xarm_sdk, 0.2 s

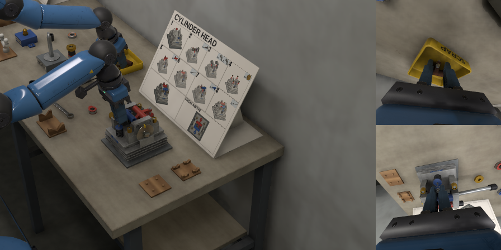R 520 -114 985, 16 0 -99, -20 98 -3, 10. L 657 320 884, 28 19 -94, -56 83 0, 28. Base. Camera 112 -1504 2076, 32 72 -61, 92 -40 1
right.set_servo_cartesian([519.8, -114.0, 984.7, -178.2, 9.2, -168.4])
right.set_gripper_position(87)
left.set_servo_cartesian([656.6, 319.6, 883.6, 179.9, 20.1, -146.0])
left.set_gripper_position(250)
base.move(0.0, 0.0, 0.0)

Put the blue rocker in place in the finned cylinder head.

right.set_servo_cartesian([520.1, -114.3, 980.4, -179.8, 9.4, -168.7])
right.set_gripper_position(0)
left.set_servo_cartesian([656.3, 319.6, 883.4, 180.0, 20.1, -145.9])
base.move(0.1, 0.1, 0.0)
